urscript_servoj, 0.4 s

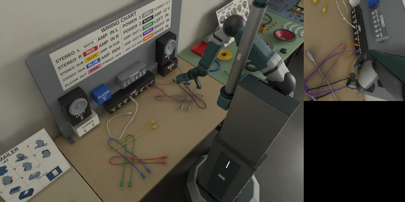R joints -95 52 116 -28 -39, 20 522 126, 36 19 -91, -58 81 -5, 10, tips 18 29 106, 18 65 108, 6 43 74. Torso joints 803. Base. Camera -920 -164 1326, 44 46 -77, 72 -70 0
servoj([-1.6647, 0.9032, 2.0299, -0.4965, -0.6749])
rq_move(227)
set_thumb([0.018, 0.029, 0.106])
set_index([0.018, 0.065, 0.108])
set_middle([0.006, 0.043, 0.074])
set_torso([0.803])
set_base([0.000, 0.000, 0.0000])

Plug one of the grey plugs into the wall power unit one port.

servoj([-1.6709, 0.9417, 2.1694, -0.7119, -0.2401])
set_index([0.018, 0.066, 0.108])
set_middle([0.006, 0.043, 0.075])
set_base([0.000, 0.000, -0.0003])
